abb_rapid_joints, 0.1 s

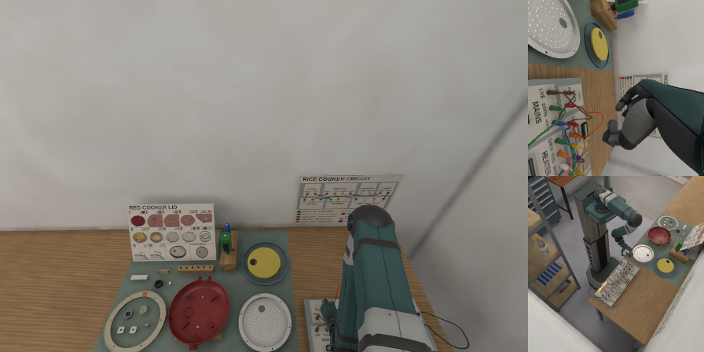R joints 5 82 136 -90 -50, 369 -43 210, 34 -49 -80, 84 54 3, 12, tips 17 28 107, 17 67 108, 7 44 74. Torso joints 990. Base. Camera 24 182 1150, 74 8 -66, 10 -99 0
MoveAbsJ [5.0,82.0,136.4,-89.8,-49.7], vmax, fine, tool0;
g_MoveTo 12.1;
Set_thumb [17.3,28.0,106.7];
Set_index [17.3,66.5,108.1];
Set_middle [6.6,43.6,74.2];
Set_torso [990.3];
Set_base [0.0,0.0,0.0];

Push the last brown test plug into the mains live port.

MoveAbsJ [9.6,76.6,137.5,-82.6,-45.2], vmax, fine, tool0;
g_MoveTo 12.6;
Set_thumb [17.6,27.1,106.7];
Set_index [17.1,67.0,108.4];
Set_middle [6.6,43.7,74.3];
Set_base [0.1,0.0,0.0];
